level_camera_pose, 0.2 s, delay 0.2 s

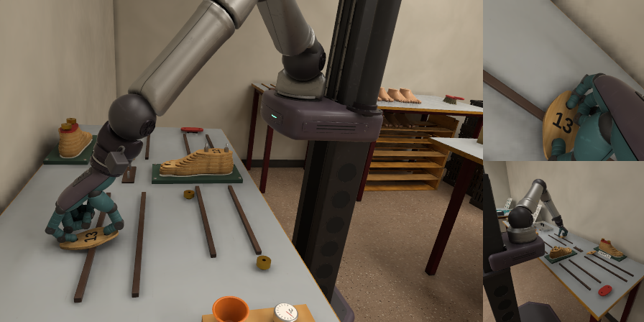R -235 371 510, 18 98 4, -95 18 -27, 28, tips 16 17 107, 16 76 107, 6 44 74, -10 40 66, -21 39 60. Base. Camera 378, 3 35 93, 100 -10 0
R441593377518598504405518473028t500500500i500500500m500500500r500500500l500500500 B500500500

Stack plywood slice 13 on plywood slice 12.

R442594378518598504406519473022t501506499i501493500l500500499
